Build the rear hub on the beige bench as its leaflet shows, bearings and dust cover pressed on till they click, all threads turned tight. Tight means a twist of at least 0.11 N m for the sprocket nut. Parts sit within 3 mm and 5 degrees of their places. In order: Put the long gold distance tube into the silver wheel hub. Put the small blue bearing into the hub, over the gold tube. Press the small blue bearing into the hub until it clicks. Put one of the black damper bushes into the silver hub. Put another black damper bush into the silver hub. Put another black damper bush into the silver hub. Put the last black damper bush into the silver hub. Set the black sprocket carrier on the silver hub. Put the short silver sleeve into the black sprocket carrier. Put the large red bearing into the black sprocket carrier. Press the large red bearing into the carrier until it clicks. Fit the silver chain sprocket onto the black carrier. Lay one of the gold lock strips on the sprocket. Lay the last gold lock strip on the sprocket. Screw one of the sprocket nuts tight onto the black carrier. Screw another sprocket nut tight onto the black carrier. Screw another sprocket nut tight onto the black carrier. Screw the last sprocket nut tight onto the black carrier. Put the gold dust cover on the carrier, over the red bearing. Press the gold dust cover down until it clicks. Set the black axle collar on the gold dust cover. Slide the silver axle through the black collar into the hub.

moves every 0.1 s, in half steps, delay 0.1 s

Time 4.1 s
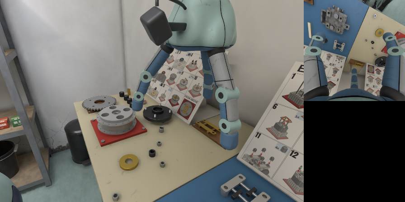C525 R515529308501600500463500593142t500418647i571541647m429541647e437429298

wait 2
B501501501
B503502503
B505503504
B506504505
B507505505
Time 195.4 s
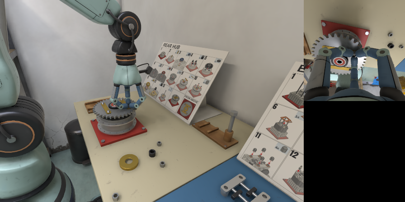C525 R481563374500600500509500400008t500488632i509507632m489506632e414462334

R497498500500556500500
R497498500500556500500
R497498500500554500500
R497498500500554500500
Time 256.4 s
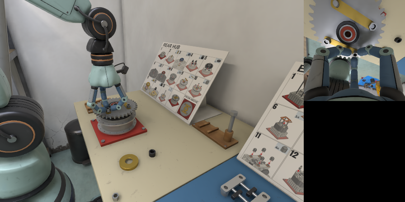C525 R465562366500600499564500423018t500483632i515508632m486508632e399464323

R500500500502386501500
R501500498502384501500
R501500498502384501500
R500500500502386501500
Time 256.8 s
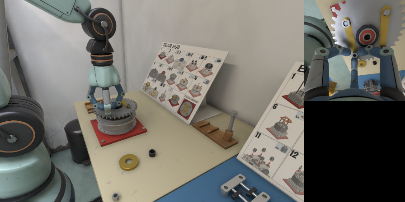C525 R465562366500600500600500499019t500483632i515509632m485509632e399465323

R500500500502386501500
R500500500500384500500
R500500500500386500500
R500502500502386501500
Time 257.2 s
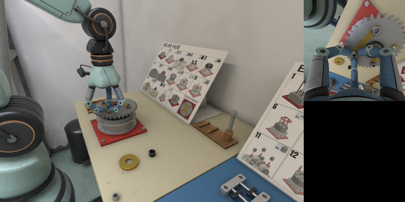C525 R465562366500600500566500575019t500483632i515509632m485509632e399465323

R500502500502386501500
R500500500500386500500
R500500500500386500500
R500500500502386501500
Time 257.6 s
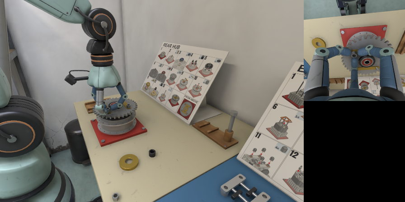C525 R465563366500600500488500599019t500483632i515509632m485509632e399464323

R502500501502384501500
R500500500500388500500
R500500500500388500500
R500500500502406501500
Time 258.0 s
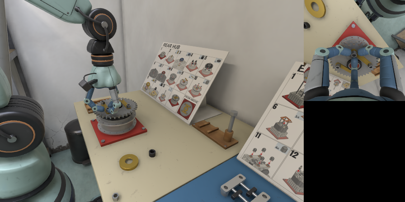C525 R465563366500600499417500556019t500483632i515509632m485509632e399464323

R500500500502428501500
R500500500501462498500
R500500500501486498500
R500500500500498500500
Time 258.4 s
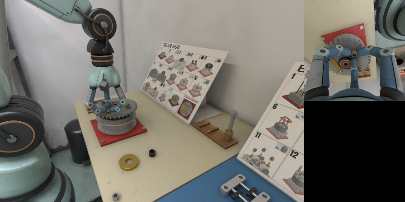C525 R465563366500600500403500525019t500483632i515509632m485509632e399465323

hold
Rt500505500i496498500m504498500
R500500500500504500500
R500500500500510500500i496498500m504498500
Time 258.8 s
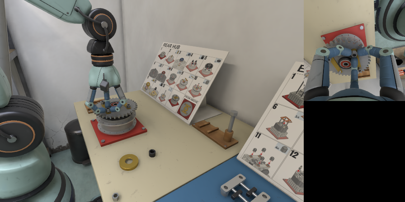C525 R465563366500600500403500526013t500486632i513507633m488507632e399464324

R500500500500518500500t500499500i496497500m504498500
R497500500500528500500i500499500m504498500
R497500500500548500500t500501499i498499498m501499499
R500502500498570499500t500505498i496499497m503498497
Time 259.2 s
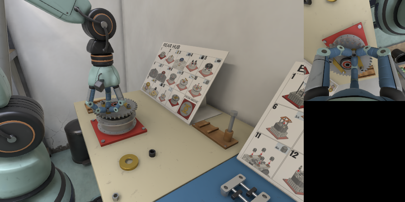C525 R465563366500600500412500547011t500485633i512506633m490506633e399465323

R500502500498590499500t500507496i493497495m505497495
R500500500500604500500m506496496
R500500500500610500500m505496496
R500500500500612500500t500505497
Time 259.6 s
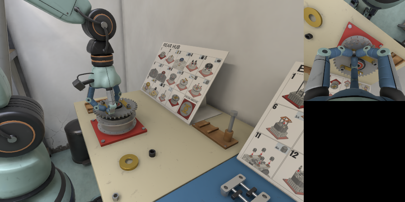C525 R465563366500600500468500595009t500487632i510506632m490506632e399464323

R498500499500610500500
R498498499498612499500
R499498502497614500500
R499500502500612500500
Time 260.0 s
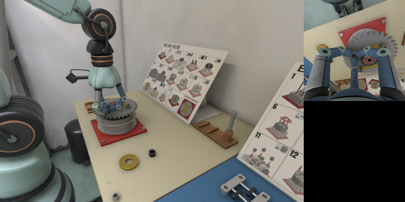C525 R465563366500600499549501587009t500487632i510506632m489506632e399464323

R498500499500610500500m507496495
R498498499500614500500
R499498502500614500500
R499500502498610499500
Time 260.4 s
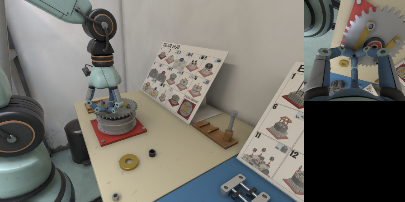C525 R465563366500600500598500522009t500487632i510507632m489507632e399464324

R497500500498610499500
R497498500500610500500
R499498502500614500500
R499498502498612499500
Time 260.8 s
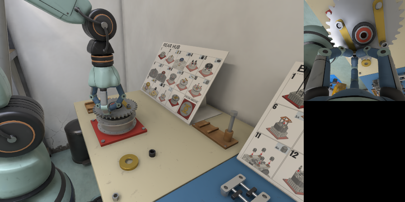C525 R465563366499600500582501443009t500488632i510507632m489507632e399464324

R499498502498612499500
R499500502498610499500
R499500502498614499500
R499498502500612500500
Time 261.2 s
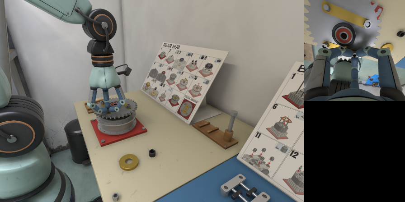C525 R465563366500600499511500401009t500488632i511507632m490507632e399464324

R499498502500610500500
R499498502498608499500
R499498502498592499500
R499498502498570499500
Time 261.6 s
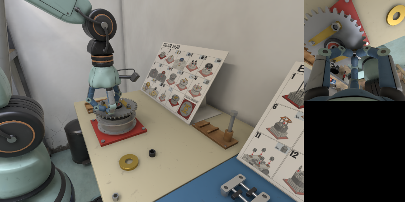C525 R465563366500600500439500421009t500487632i511506632m490507632e399464324

R499498502500540500500
R500498500500514500500
Rt500504498m505495495
hold
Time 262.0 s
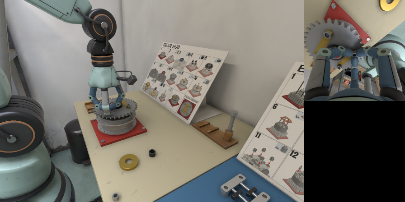C525 R465563366500600500426500433009t500487632i511506632m490506632e399464324

Rt500502499i496498498m503496497
hold
Rt500503498
R500498503
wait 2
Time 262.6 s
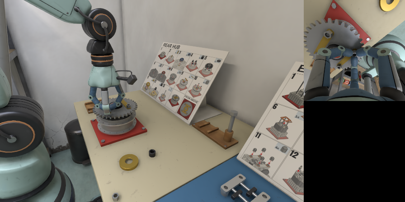C525 R465563366500600500426500433009t500487632i512507633m490506632e399464323

R499500502500492500500
R500500500500482500500t500501499i499499499m501499499
R500500500500462500500t500499500i501500500m499501500
R499500502500440500500t500496500i503502500m497502500
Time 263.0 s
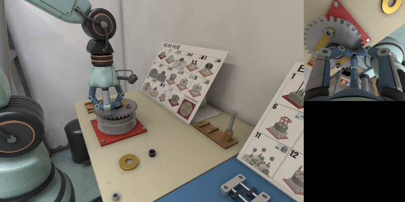C525 R465563366500600500436500423010t500487632i512507633m489506632e399464323

R500500500500416500500t500496500i503502500m497502500
R500500500502396501500
R500500500502388501500t500499500i501500500
R500500500502384501500m498501501
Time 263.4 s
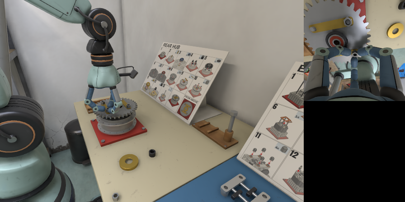C525 R465563366500600500503500400017t500483632i515509633m487507632e399464323

R500500500500384500500
R500500500500388500500
R500500500502386501500
R500500500502384501500
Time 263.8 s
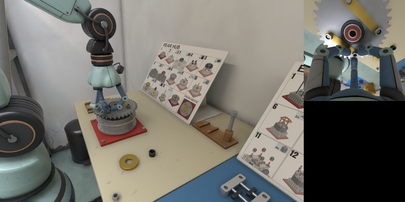C525 R465563366500600500578500437018t500483632i515508633m485508632e399464323

R500500500502384501500
R500500500502388501500m500501500
R500502500502386501500
R500502500500386500500
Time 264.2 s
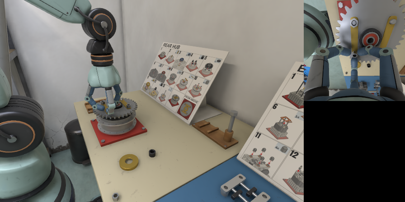C525 R465563366499600500598500518018t500483632i515508633m485509632e399464323

R500500500500386500500
R500500500502386501500
R500500500502384501500
R500500500500386500500
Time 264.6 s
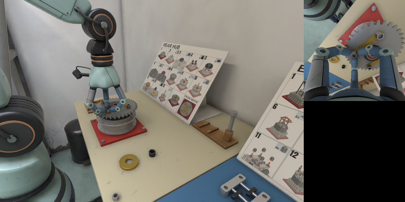C525 R465563366499600500550500587019t500483632i515508633m485509632e399464324

R500500500500386500500
R500500500502384501500
R502500501502386501500
R500500500500384500500
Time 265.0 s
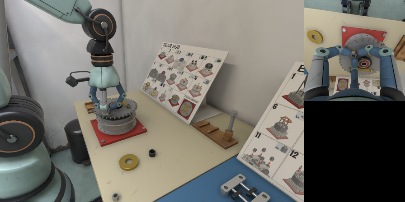C525 R465563366499600500467500594019t500483632i515508633m485509632e399464324

R500500500500386500500
R500500500502390501500
R500500500502406501500
R500500500501430498500
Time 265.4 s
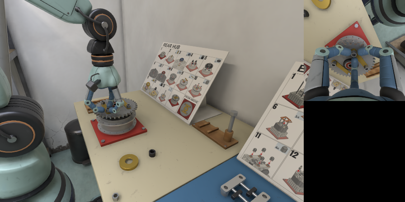C525 R465563366499600500409499542019t500483632i515508633m485509632e399464324

R500500500501460498500
hold
hold
hold
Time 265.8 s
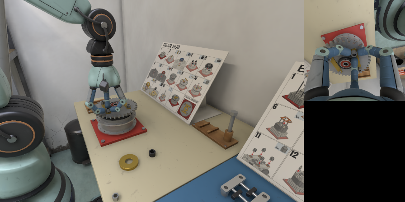C525 R465563366500600500403500526019t500483632i515508633m485509632e399464323

hold
hold
R498502499
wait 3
R502500501500504500500t500505500i495497499m504497500
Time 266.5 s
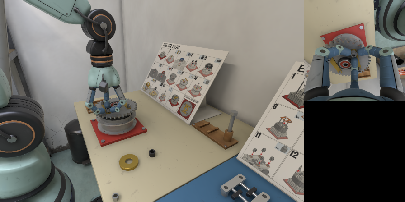C525 R465563366500600500403500526019t500483632i515508633m485509632e399465323

R500500500500508500500
R500500500500516500500
R500500500500528500500t500499500i499500500m504498500
R500500500499550502500m504498500
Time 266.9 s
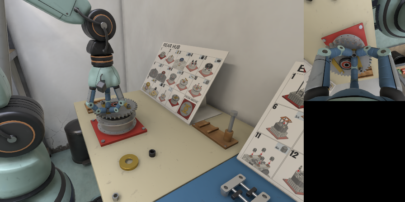C525 R465563366500600500406500535011t500486633i512506633m489506633e399464323

R500500500499572502500t500501499i498499499m501499499
R500500500498590499500t500504498i495497497m503498497
R498500499498602499500t500507497i493496495m505496495
R498500499500610500500i492496495m506496495
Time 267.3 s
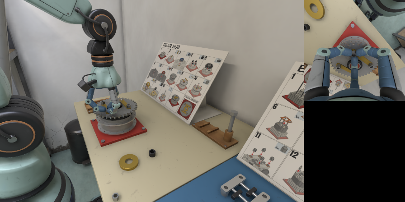C525 R465563366500600500449500586010t500486633i511506632m490506633e399464323

R500500500500612500500t500506497i494496496
R500500500498612499500m507496495
R498500499498610499500
R498500499500612500500
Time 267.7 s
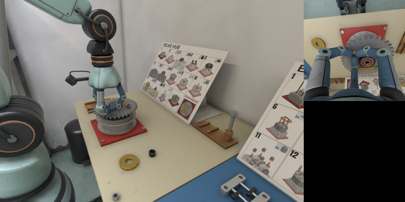C525 R465563366500600500530500596009t500487633i510506632m489506632e399464323

R498500499500610500500
R497500500500610500500
R497500500500614500500
R497500500500612500500
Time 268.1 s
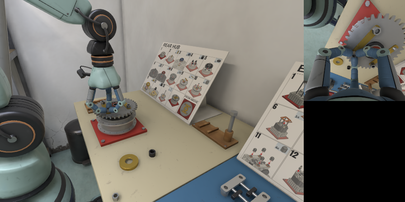C525 R465563366500600500591500542009t500487632i510506632m489507633e399464324

R497500500500612500500
R497500500500612500500
R497498500498612499500
R497498500497610500500t500504497m507494494
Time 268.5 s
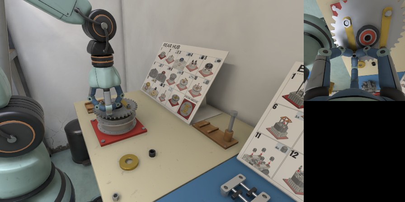C525 R465563366500600500592500462009t500488632i510507633m490507633e399464323

R497500500500612500500
R499500502500614500500
R499498502498614499500
R499498502498610499500
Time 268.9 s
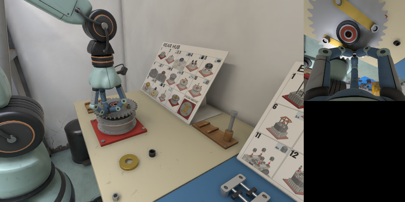C525 R465563366499600499533500406009t500488632i511506633m490507632e399464324

R499498502498612499500
R499498502500612500500
R499498502500608500500
R499498502498592499500
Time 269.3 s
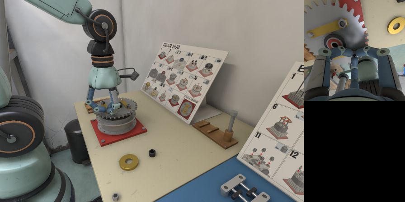C525 R465563366499600500453500412009t500487632i511506633m490506632e399464324

R499498502498570499500
R499498502500538500500
R499498502500514500500
hold
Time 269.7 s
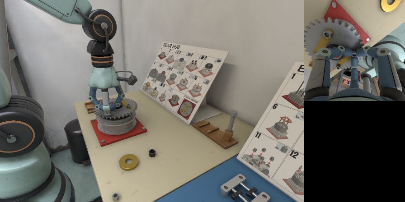C525 R465563366499600500426499432009t500487632i511506633m490506632e399464324

hold
R500498503500492500500t500503498i494497496m504496497
R500498503500480500500t500501499i498499499m502499499
R499498502501460498500t500499500i501500500m499501500
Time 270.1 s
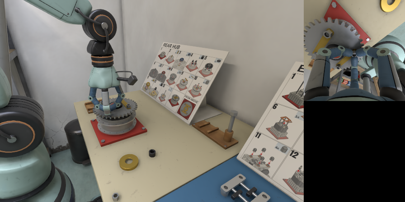C525 R465563366499600500429499430009t500487632i511506633m490506632e399464324

R499500502501440498500t500497500i503501500m497502500
R502500501500416500500t500496500i503501500m496502500
R502500501502394501500
R500500500502386501500t500499500
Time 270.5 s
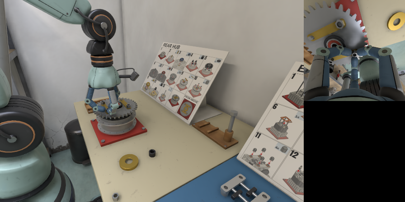C525 R465563366500600500484500401017t500483633i514508633m487508632e399464324

R498500499500386500500
R500500500500386500500i501501500
R500500500502388501500i501501499
R500500500502384501500m499501500
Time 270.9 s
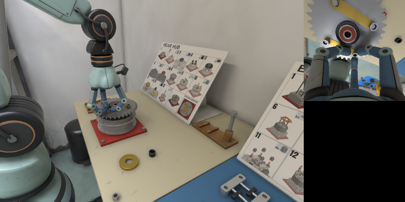C525 R465563366500600500564500423018t500483633i515508633m486508633e399464323

R500500500502386501500
R500500500502384501500
R502500501500386500500
R500500500500386500500
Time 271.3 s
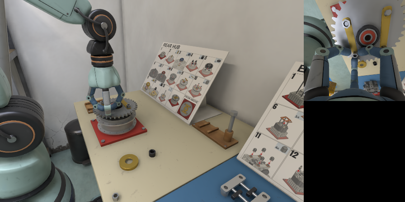C525 R465563366500600500600500499019t500483633i515509632m485509633e399464323

R500500500502386501500
R500500500502386501500
R500500500502384501500
R500500500500386500500
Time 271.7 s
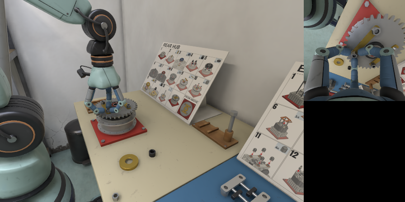C525 R465563366499600500566500575019t500483633i515509632m485509633e399464324

R500500500500386500500
R500500500502386501500
R500500500502386501500
R500500500500384500500
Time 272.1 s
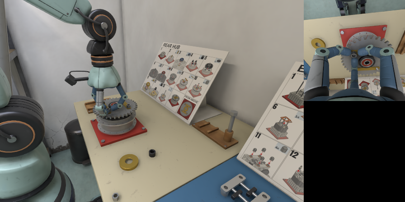C525 R465563366499600500486500599019t500483633i515509632m485509633e399464324

R500500500500388500500
R500500500502388501500
R500500500502390501500
R500500500501406498500
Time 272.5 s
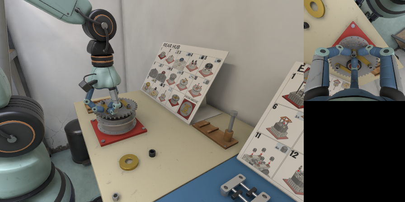C525 R465563366499600500417500556019t500483633i515509632m485509633e399464324

R500500500501428498500
R500500500500460500500
hold
hold
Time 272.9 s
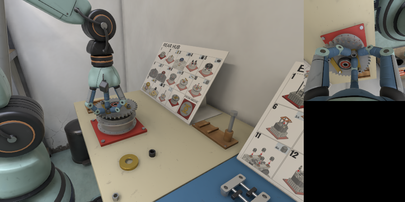C525 R465563366500600500403500525019t500483633i515509632m485509633e399464323

hold
R500500500500504500500t500505500i496498500m504497500
R500500500500510500500
R500500500500518500500t500505500i496498500m504497500
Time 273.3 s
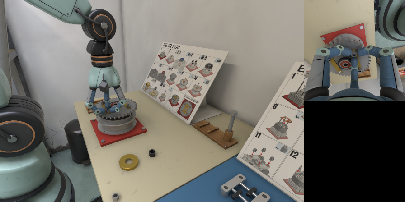C525 R465563366500600500404500528013t500486633i513508632m487507633e399464323

R500500500500528500500t500499500i496498500m505498500
R498500499500548500500i499500500m505498500
R498500499500570500500t500502498i498499498m502499498
R500500500500590500500t500506497i496498497m503497496
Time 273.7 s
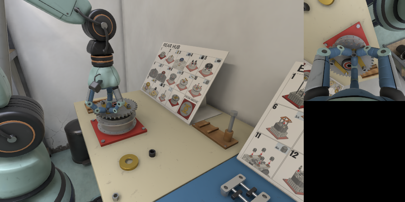C525 R465563366500600500420500560011t500485633i512507633m490506634e399464324

R500500500498604499500t500508496i493496495m506495494
R500500500498610499500
R498500499500612500500
R498498499500614500500m507496495
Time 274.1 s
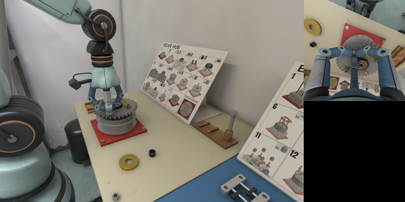C525 R465563366500600500487500599009t500487633i510507632m489506633e399464323

R498498499499612502500
R499500502500610500500
R499500502498610499500
R497498500498612499500
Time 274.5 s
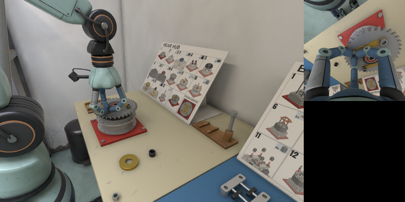C525 R465563366500600500565500576009t500487633i510507632m489506633e399464323

R497498500500612500500i496496497m508495494
R498500499500612500500
R499500502500612500500
R499498502498612499500
